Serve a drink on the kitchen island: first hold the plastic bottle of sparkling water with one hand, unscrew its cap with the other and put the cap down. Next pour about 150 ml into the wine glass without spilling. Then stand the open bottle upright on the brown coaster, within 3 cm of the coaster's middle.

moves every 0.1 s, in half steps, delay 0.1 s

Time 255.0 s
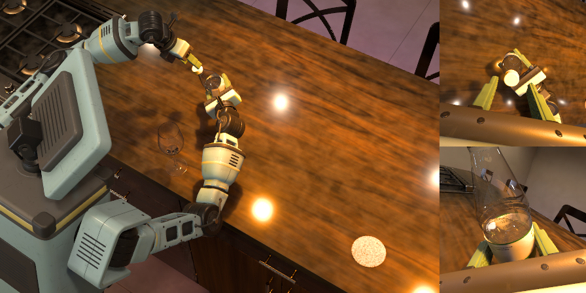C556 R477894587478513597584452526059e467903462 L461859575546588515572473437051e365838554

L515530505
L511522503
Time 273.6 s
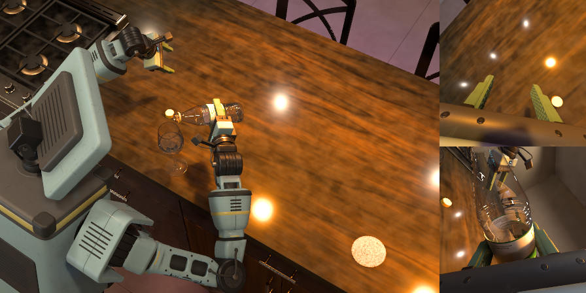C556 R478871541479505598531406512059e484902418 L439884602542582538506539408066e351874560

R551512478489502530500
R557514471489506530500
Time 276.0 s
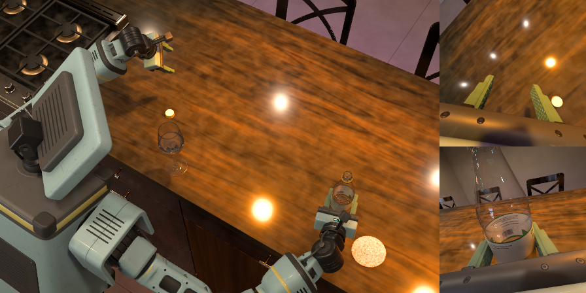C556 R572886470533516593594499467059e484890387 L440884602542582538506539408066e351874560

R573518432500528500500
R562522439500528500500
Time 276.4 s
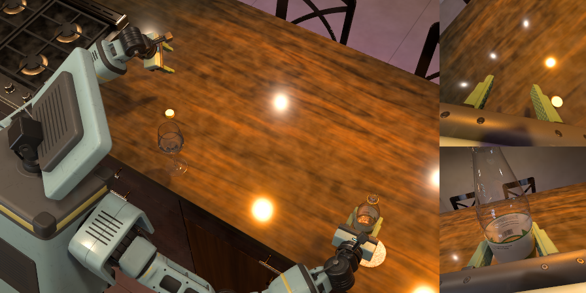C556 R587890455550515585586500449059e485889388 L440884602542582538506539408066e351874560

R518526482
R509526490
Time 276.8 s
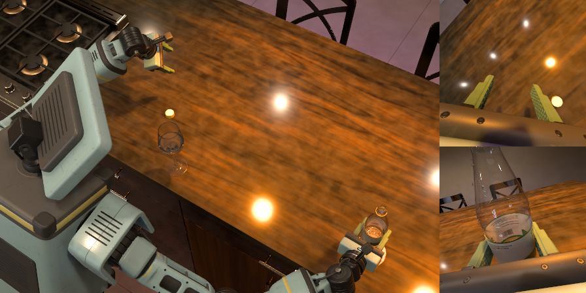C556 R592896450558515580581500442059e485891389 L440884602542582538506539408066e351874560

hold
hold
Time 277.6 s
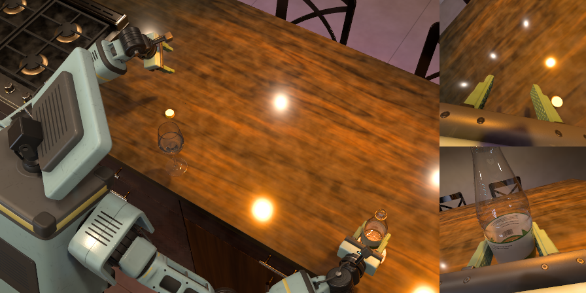C556 R592899449558515580581500441059e484892390 L440884602542582538506539408066e351874560

R500518500
R500514500
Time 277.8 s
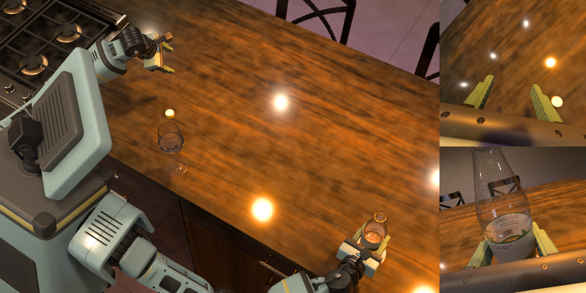C556 R592902449558515580581500441059e484893391 L440884602542582538506539408066e351874560

R500508500
R500506500498500501500
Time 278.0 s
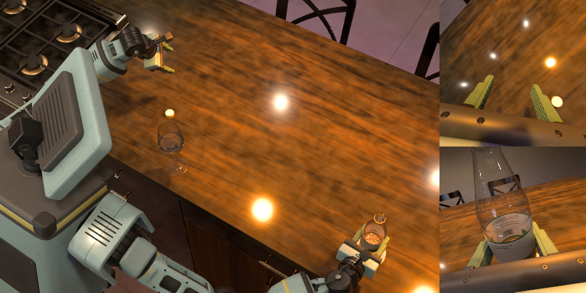C556 R592903449558515580581500441059e484894391 L440884602542582538506539408066e351874560

hold
hold
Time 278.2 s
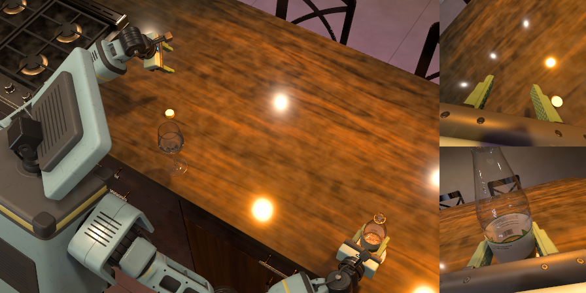C556 R592903449558515580581500441059e484894391 L439883602542582538506539408066e351874560

hold
R500500500500500500500
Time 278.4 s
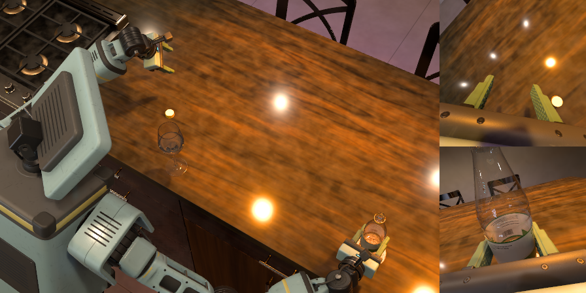C556 R592903449558516580581500441059e484894391 L439884602542582538506539408066e351874560

hold
hold
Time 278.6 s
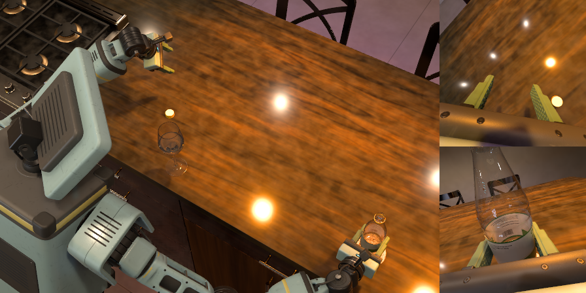C556 R592903449558516580581500441059e484894391 L439884602542582538506539408066e351874560

hold
hold
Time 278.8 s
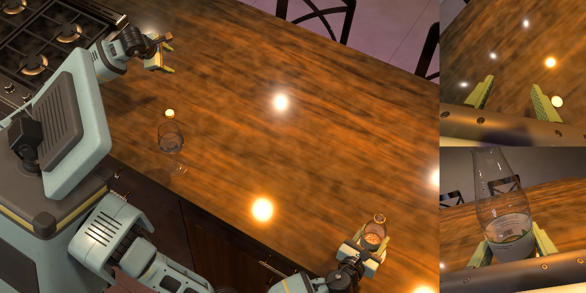C556 R592903449558516580581500441059e484894391 L440884602542582538506539408066e351874560

hold
hold
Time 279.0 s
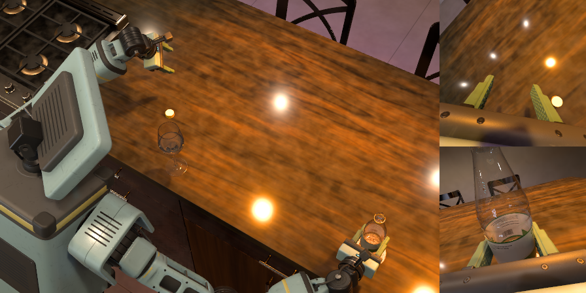C556 R592903449558516580581499441059e484894391 L439884602542582538506539408066e351874560

hold
R500500500500500500523
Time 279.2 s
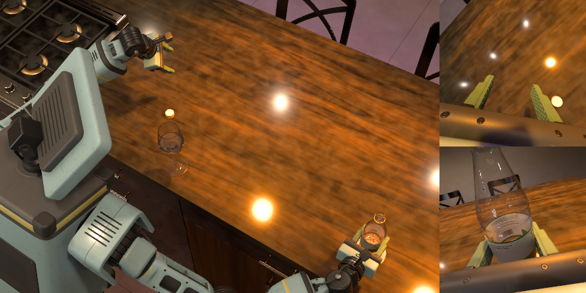C556 R592903449558516580581500441059e484894391 L440884602542582538506539408066e351874560

hold
hold
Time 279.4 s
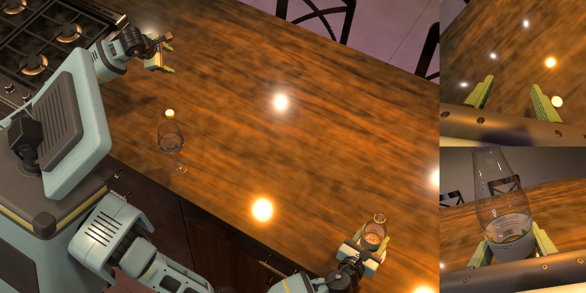C556 R592903449558516580581500441059e484894391 L440884602542582538506539408066e351874560

hold
R500500500500500500518
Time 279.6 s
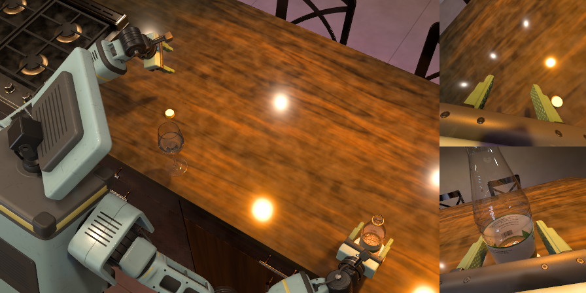C556 R592903449558516580581500441082e484894391 L440884602542582538506539408066e351874560

R494500492
R485498479499500502510
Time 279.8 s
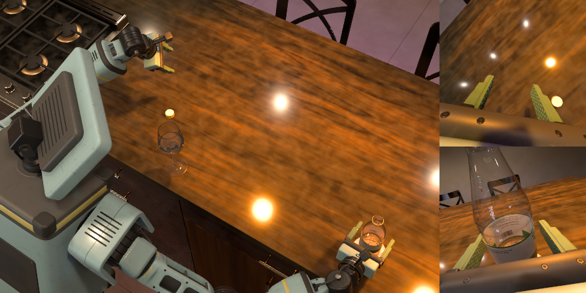C556 R592903449558516580581500441097e484894391 L440884602542582538506539408066e351874560

R473492465
R464482452500498500503
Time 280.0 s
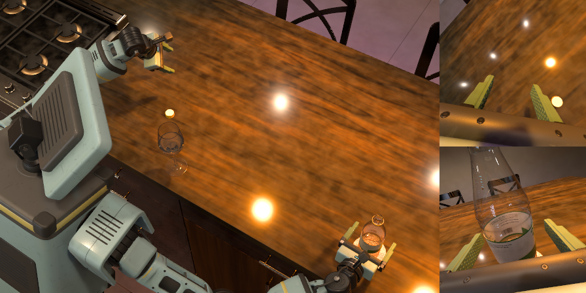C556 R591903447558516580581500441107e483894389 L440884602542582538506539408066e351874560

R460474446
R458466444
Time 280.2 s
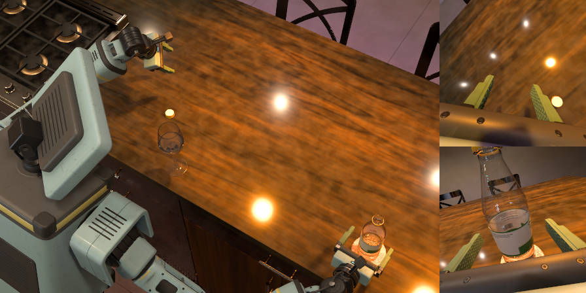C556 R587901442558516580581500441110e479894382 L440884602542582538506539408066e351874560

R461462449
R467460457
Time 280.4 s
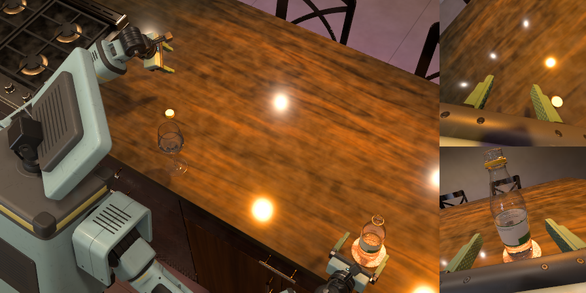C556 R582897436558516580581500441110e475894376 L440884602542582538506539408066e351874560

R474462467
R482470478
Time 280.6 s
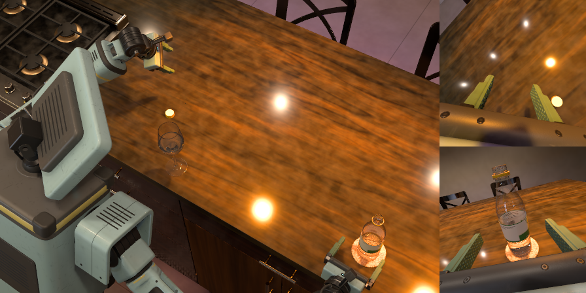C556 R578892430558516580581500441110e470892369 L439884602542582538506539408066e351874560

R489480486
hold
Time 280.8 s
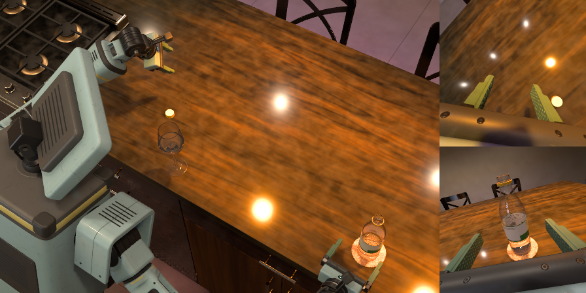C556 R576889428558516580581500441110e470892368 L439884602542582538506539408066e351874560

hold
hold
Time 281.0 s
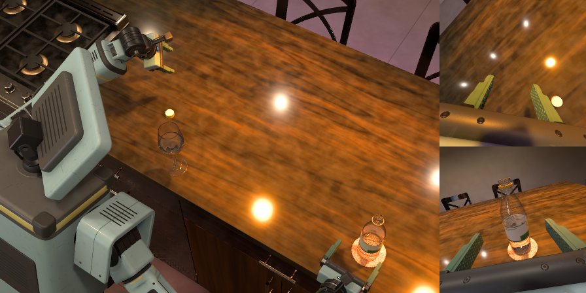C556 R576888427558516580581500442110e469891367 L439884602542582538506539408066e351874560

hold
hold
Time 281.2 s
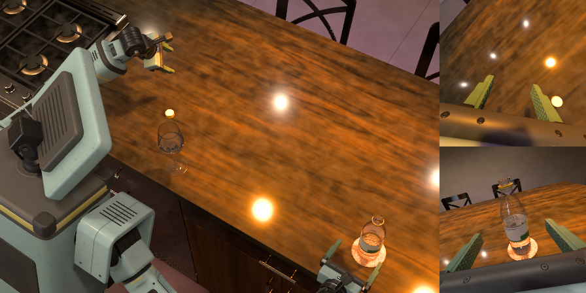C556 R576888427558516580581500442110e469891367 L440884602542582538506539408066e351874560

hold
hold
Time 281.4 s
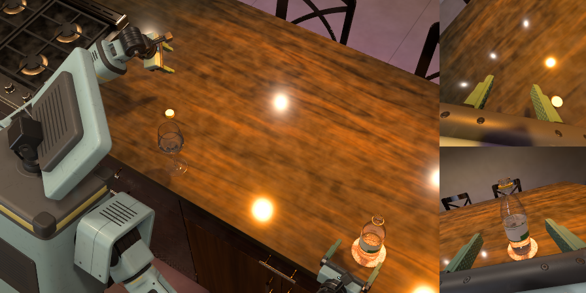C556 R576888427558516580581500442110e469891367 L440884602542582538506539408066e351874560

hold
hold
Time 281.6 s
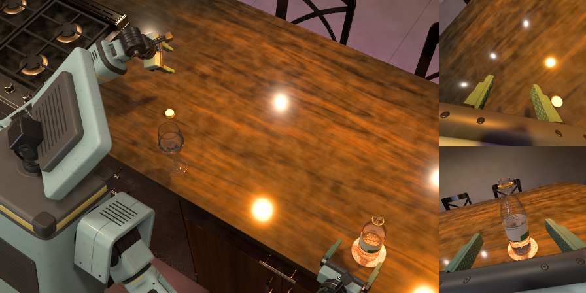C556 R576889427558516580581500442110e469891367 L440884602542582538506539408066e351874560

hold
hold
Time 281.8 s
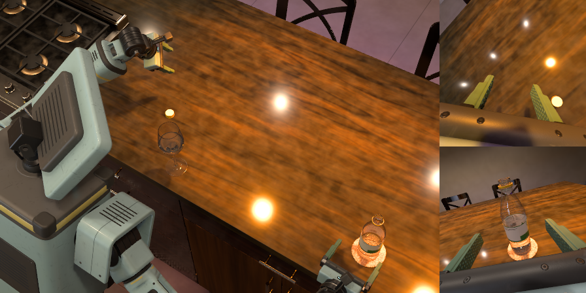C556 R576888427558516580581500442110e469891367 L440884602542582538506539408066e351874560

hold
hold
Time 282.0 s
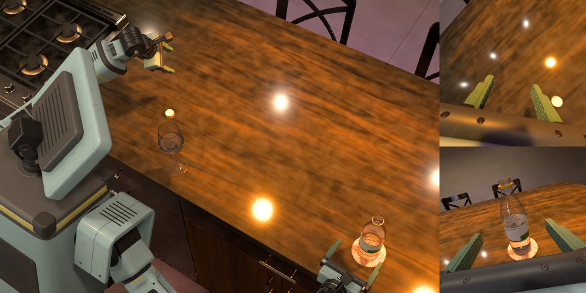C556 R576888427558516580581500442110e469891367 L440884602542582538506539408066e351874560

hold
hold
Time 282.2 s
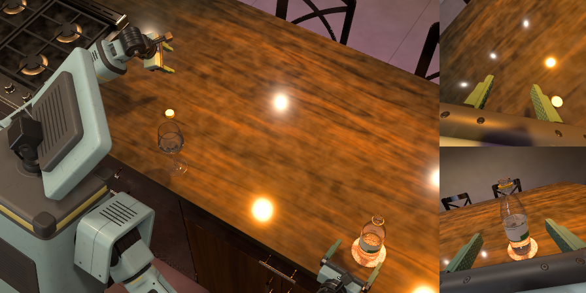C556 R576888427558516580581500442110e469891367 L440884602542582538506539408066e351874560

done
